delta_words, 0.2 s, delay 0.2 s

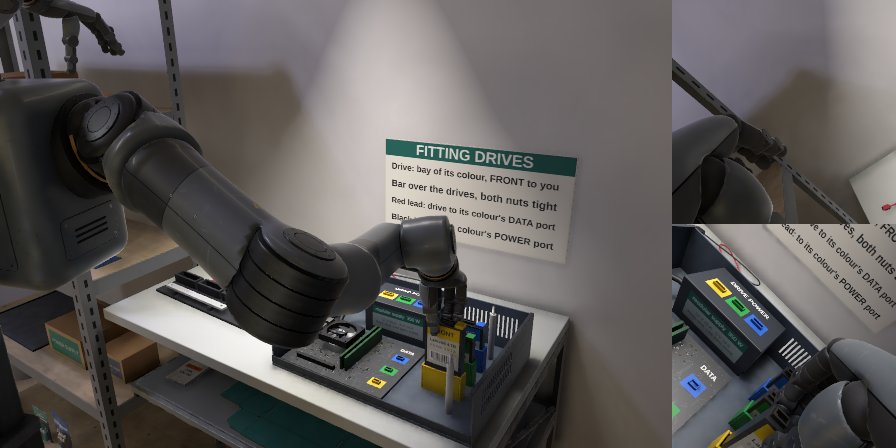R 162 493 846, 2 100 -1, 45 0 89, 9, tips 18 32 123, 25 59 124, 6 56 125, -13 53 121. L -501 45 1183, 8 97 25, -48 26 -84, 96, tips 17 13 122, 29 -106 123, 6 -107 125, -18 -107 121. Base. Camera 636, -1 34 94, 100 3 0

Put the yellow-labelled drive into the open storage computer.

R down 35 tipaway 0 close 9t501529488i499485494m500488493r500495498 L right 0 B500500500
